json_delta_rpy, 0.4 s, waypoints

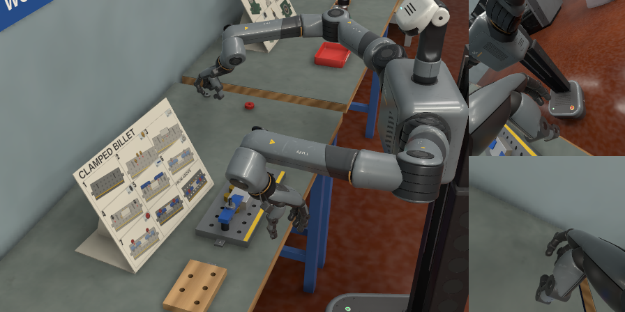R 646 -460 932, -2 0 -100, 75 -67 -1, 22, tips 17 20 107, 26 73 109, 6 44 75, -13 40 67. L 411 360 1035, 1 0 -100, 86 51 1, 50, tips 16 -13 124, 27 -80 125, 6 -80 124, -16 -80 121. Camera 483 1518 2025, 3 -83 -56, -100 -4 -1

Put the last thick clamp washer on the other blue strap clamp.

{"right": {"position": {"x": 18.7, "y": -115.5, "z": -21.9}, "rotation": {"roll": -0.5, "pitch": -0.8, "yaw": -5.9}, "thumb": {"thumb_x": 0.1, "thumb_y": -0.1, "thumb_z": 0.0}, "index": {"index_x": 0.3, "index_y": 0.0, "index_z": 0.0}, "middle": {"middle_x": 0.0, "middle_y": 0.0, "middle_z": 0.1}, "ring": {"ring_x": -0.2, "ring_y": 0.0, "ring_z": 0.1}}, "left": {"position": {"x": 0.2, "y": 0.1, "z": -0.2}, "thumb": {"thumb_x": -0.1, "thumb_y": -0.1, "thumb_z": 0.0}, "index": {"index_x": 0.0, "index_y": 0.5, "index_z": 0.0}, "middle": {"middle_x": 0.0, "middle_y": -0.1, "middle_z": 0.0}, "ring": {"ring_x": 0.3, "ring_y": -0.2, "ring_z": 0.0}}}
